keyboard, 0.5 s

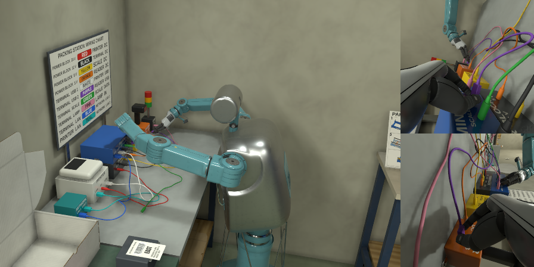R -222 932 2179, -74 66 12, -20 -5 -98, 5, tips 15 33 124, 15 60 126, 7 45 65. L -321 852 1858, -34 87 35, -45 17 -88, 0, tips 26 -39 123, 15 -61 126, 6 -45 63. Base. Camera 974, 2 40 92, 100 -4 0

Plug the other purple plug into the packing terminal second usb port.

R> x5 thumb -1 -1 1 L> d6 f1 s1 thumb -1 12 9 index -3 -11 9 middle 0 -1 -2
